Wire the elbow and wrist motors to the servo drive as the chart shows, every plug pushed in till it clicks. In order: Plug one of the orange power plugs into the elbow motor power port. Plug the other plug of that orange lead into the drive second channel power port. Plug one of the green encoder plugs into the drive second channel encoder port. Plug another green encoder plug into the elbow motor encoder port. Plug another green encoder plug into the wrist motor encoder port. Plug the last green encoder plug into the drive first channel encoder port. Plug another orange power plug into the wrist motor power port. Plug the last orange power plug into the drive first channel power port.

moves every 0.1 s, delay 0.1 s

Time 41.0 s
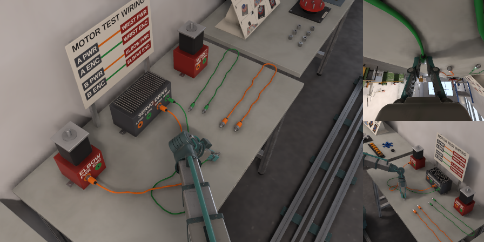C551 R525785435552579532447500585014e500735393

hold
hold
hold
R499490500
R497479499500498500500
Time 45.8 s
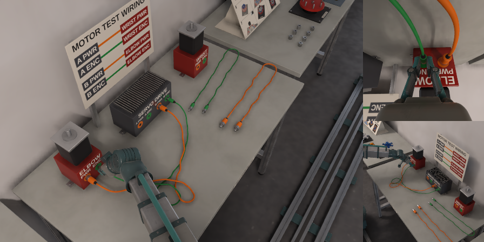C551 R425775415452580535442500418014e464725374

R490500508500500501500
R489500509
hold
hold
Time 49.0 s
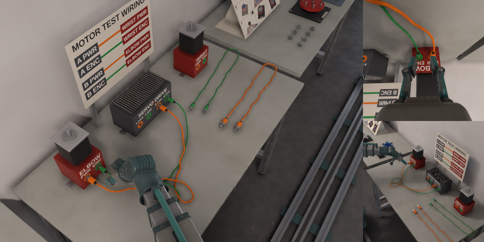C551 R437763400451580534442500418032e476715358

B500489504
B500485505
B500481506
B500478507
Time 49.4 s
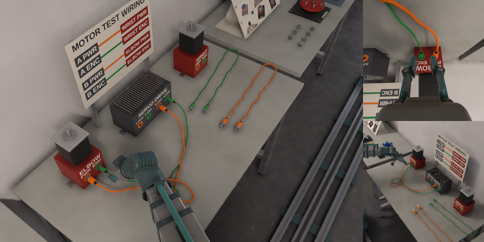C551 R439763404451580534443500418032e477715361

B499475509
B499471510
R501499500 B500467511
B499464511
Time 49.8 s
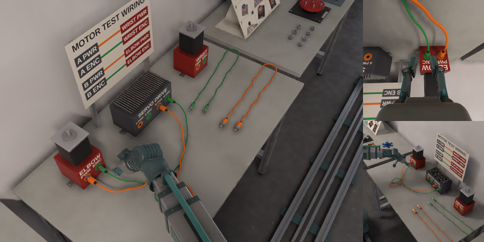C551 R442762410450580533446500416032e481715369

B498461513
B498458514
B497454515
B497451516
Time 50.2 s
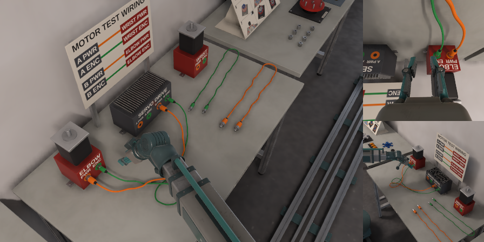C551 R447762421448580530449500414032e487715380

B496449517
B494446517
B494443518
B493441519
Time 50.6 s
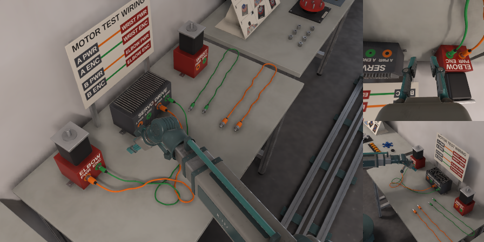C551 R453762433447580528454500411032e496715395

B492439520
B491436520
B489435521
B487433522
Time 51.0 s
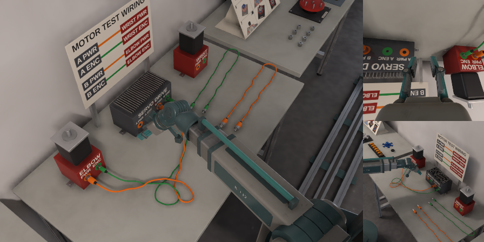C551 R462762449445580524459500409032e506715413

B486432522
B485431522
B484430522
B482429523
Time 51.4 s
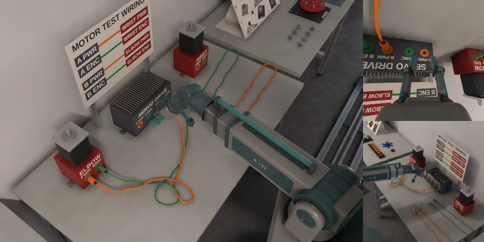C551 R472762466444580521466500406032e518715432

B480429523
B479428523
B478428524
B477429524
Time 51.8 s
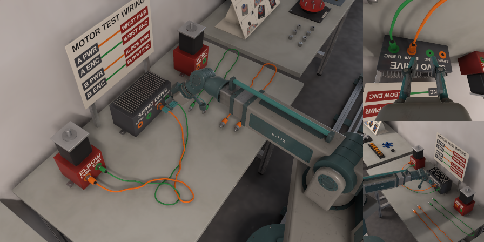C551 R483762483442580517472500404032e532715453

B475430523
B474431523
B473432523
B472433523
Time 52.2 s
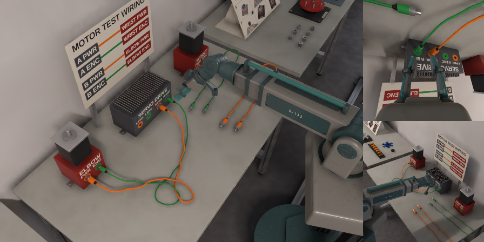C551 R497762501441580512480500402032e549715478

B472435522
B471437522
B471438521
B470440521
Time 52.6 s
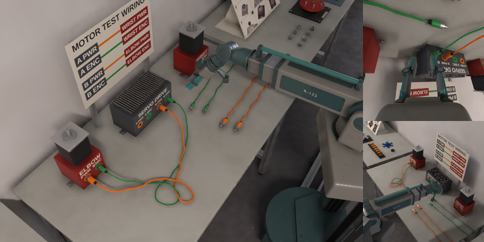C551 R507762514441580508486500401032e559715492

B470443521
B471445520
B470448519
B470450518
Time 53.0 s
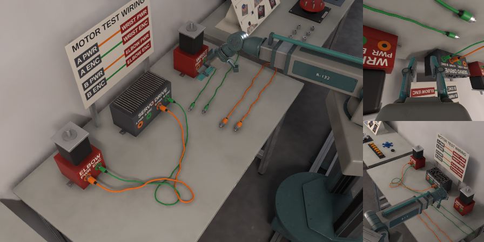C551 R519763527440580504492500400032e572715509

B472453518
B473456517
B474458516
B474461515
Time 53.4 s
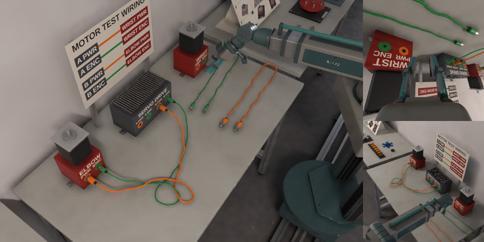C551 R529762538440580501498500400032e584715523

B475465514
B478467512
B480470511
B480474511
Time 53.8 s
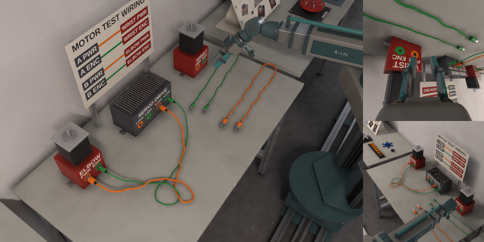C551 R538762547440580499502500400032e593715535

B482476510
B485479509
B487482507
B489485506
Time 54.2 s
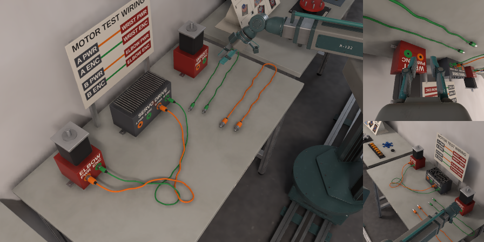C551 R543763552440580497505500400032e599715542

B490489505
B493491504
B496494502
B497497501
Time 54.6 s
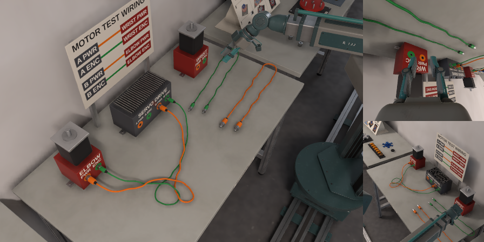C551 R546762555440580496506500400032e602715546

hold
hold
R498501499500499500506
R492501490500494500500
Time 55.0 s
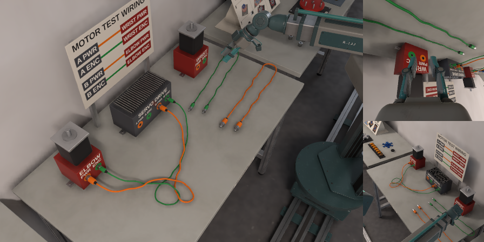C551 R546762555440580496506500400032e603715547

R484502479500487500500
R470505462500478501500
R460508448500469501500
R452510438499463501500
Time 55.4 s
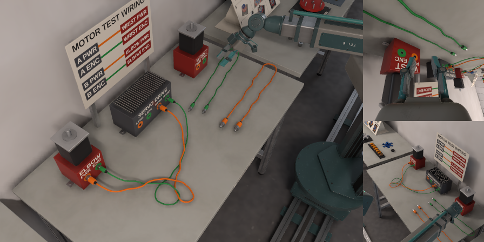C551 R540763547441580487522500403038e598715545

R448513433499459501500
R447516432499459501500
R449518434499460501500
R457517444499466501500
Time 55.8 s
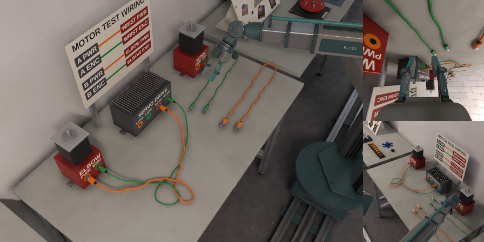C551 R524768526452579462562500421038e578719541

R466514455499472501500
R477510468499480500500
R485507479499487500500
R491505487499492500500
